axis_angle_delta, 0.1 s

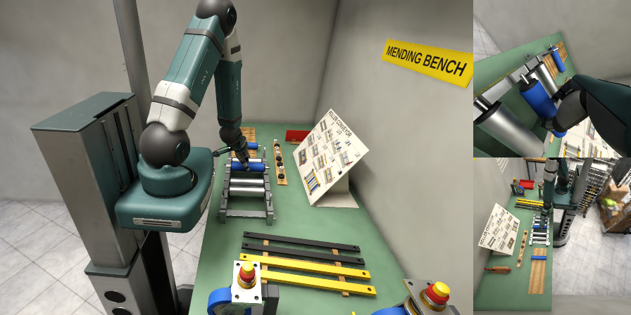R 253 371 99, 38 -1 -93, -1 100 -1, 21, tips 14 21 125, 15 69 125, 6 45 63. Base. Camera 261 -483 654, -6 85 -52, 100 8 2

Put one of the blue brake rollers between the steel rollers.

position: -0.1 0.1 -0.2; rotation: -0.30 -0.74 -0.60 0.1; gripper: 0.6; thumb: 0.2 2.5 -0.7; index: 0.3 -2.1 -0.7; middle: 0.0 0.0 0.0
base: 0.0 0.0 0.0
